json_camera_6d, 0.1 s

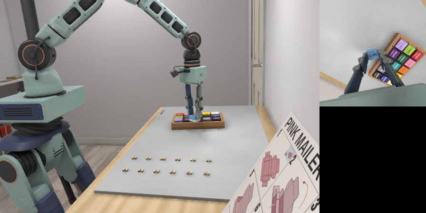R 141 21 1106, 8 97 23, -62 -13 77, 33. Base. Camera 401, -8 -97 -24
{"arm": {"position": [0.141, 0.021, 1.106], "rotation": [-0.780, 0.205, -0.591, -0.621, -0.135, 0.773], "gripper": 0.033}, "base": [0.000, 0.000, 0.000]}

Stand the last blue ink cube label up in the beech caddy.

{"arm": {"position": [0.171, 0.007, 1.155], "rotation": [-0.521, 0.241, -0.819, -0.850, -0.054, 0.524], "gripper": 0.025}, "base": [0.000, 0.000, 0.000]}
